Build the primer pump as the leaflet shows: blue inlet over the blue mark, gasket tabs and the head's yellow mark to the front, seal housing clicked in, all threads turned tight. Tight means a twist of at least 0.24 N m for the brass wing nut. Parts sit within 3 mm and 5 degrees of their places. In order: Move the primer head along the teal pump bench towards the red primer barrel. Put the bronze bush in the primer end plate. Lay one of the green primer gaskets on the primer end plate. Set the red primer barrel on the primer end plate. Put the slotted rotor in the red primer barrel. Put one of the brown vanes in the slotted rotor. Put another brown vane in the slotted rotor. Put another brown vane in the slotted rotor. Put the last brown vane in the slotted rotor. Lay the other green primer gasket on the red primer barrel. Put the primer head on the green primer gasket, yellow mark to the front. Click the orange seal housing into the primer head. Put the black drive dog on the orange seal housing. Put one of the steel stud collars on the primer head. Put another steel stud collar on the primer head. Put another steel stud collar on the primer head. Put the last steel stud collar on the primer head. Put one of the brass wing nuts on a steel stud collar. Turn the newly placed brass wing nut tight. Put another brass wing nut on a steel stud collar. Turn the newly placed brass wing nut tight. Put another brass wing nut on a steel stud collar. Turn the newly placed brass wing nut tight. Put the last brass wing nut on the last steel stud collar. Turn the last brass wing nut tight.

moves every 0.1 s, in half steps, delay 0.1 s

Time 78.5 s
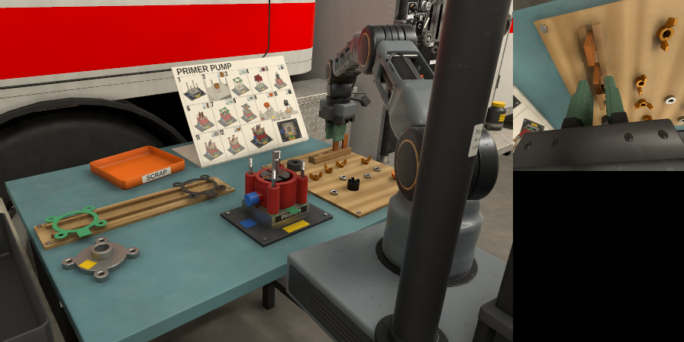C524 R553605550500600500559500420019e559529469

R500500500
hold
hold
R500500500500500500481
hold
hold
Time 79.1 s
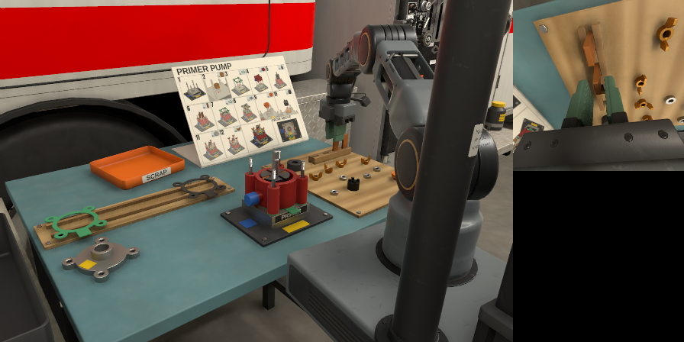C524 R553605550500600500559500420019e559529469

hold
hold
hold
R500496500
R500476500
R500452496
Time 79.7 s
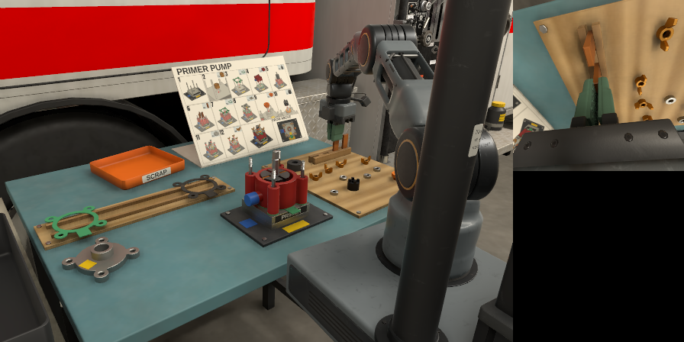C524 R553604550500600500559500420005e559529469

R493434483502492500500
R483430463500482500500
R469438438500470498500
R462454419500462498500
R457462409500456500500
